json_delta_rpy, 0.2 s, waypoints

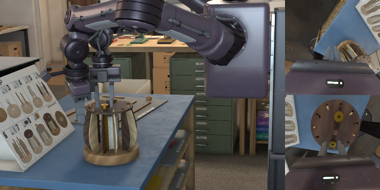R 456 56 193, 0 0 -100, -96 -27 0, 33. L 468 234 199, 6 -19 -98, 55 -81 19, 8. Base. Camera -27 1445 574, 24 -94 -24, -97 -24 -4

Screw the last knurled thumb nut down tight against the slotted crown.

{"right": {"position": {"x": 0.2, "y": -0.8, "z": 0.3}, "rotation": {"roll": 0.0, "pitch": 0.1, "yaw": 26.5}}, "left": {"position": {"x": 0.2, "y": 0.0, "z": 0.2}, "rotation": {"roll": 0.1, "pitch": 0.0, "yaw": 0.0}, "grip": 0.08}, "base": {"forward": 0.0, "left": 0.1, "turn_left": 0.0}}
